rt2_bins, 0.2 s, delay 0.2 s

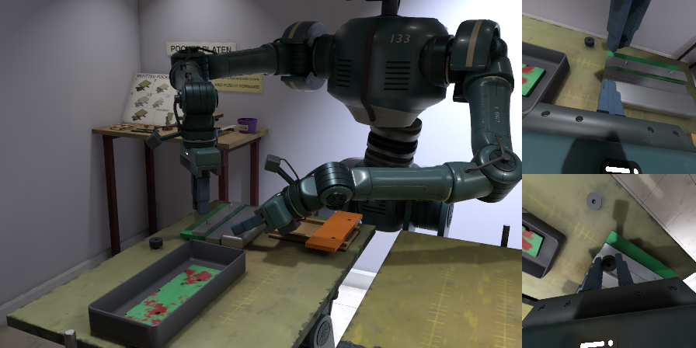R 535 -175 952, 0 0 -100, -54 -84 0, 23. L 522 -92 919, 18 -84 -52, -98 -20 -2, 0. Base. Camera 1254 423 1271, -81 -52 -26, -54 84 1

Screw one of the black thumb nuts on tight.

0 116 125 128 128 128 210 254 128 128 128 128 128 128 255 128 128 128
